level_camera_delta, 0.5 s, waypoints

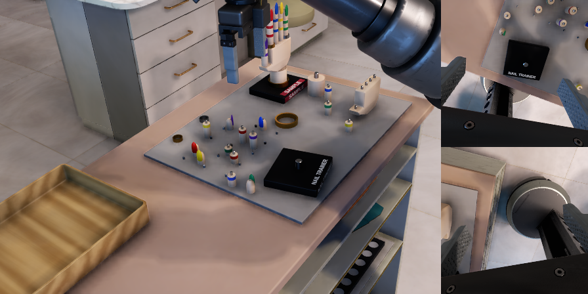R 553 446 1170, 0 100 0, 98 0 -21, 110. L 15 418 898, 0 100 0, 46 0 89, 110. Camera 708, -5 56 83, 100 8 0

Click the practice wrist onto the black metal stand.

R497502505500500500500 L497502505500500500500
